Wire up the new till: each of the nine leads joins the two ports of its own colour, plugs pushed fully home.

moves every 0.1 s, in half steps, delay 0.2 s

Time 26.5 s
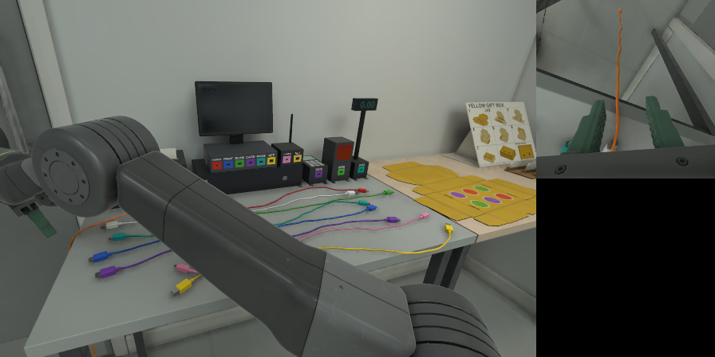C523 R379591377518596523421500561040e452529323

R508566501522500483500
R508564501522500486500
R510562503514500492500
R510558503
R511558504
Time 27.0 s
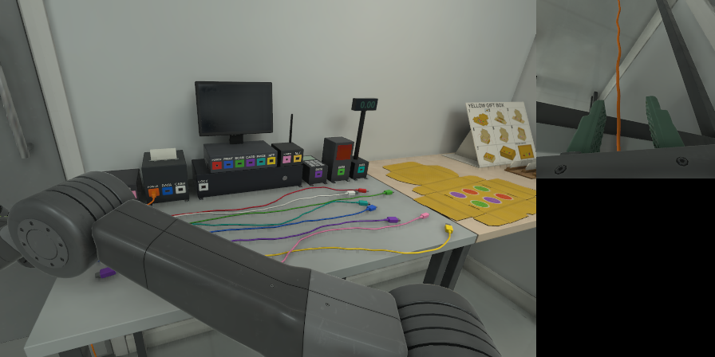C523 R379611377533584542421500561040e444548319

R511558504
R511550504500500500500
R510536503
R507518502
hold
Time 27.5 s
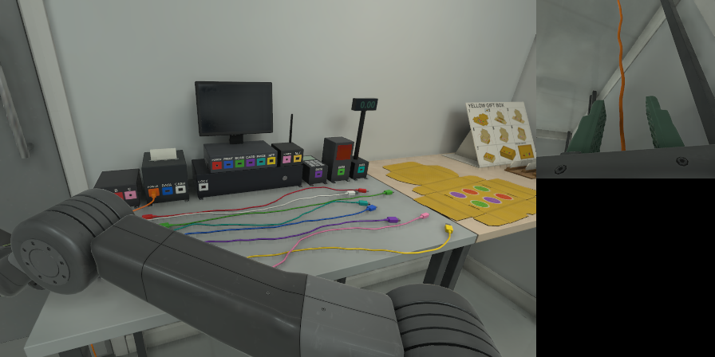C523 R382625378534584543421500561040e444551319

hold
hold
R507508502
R513518507
R516524510
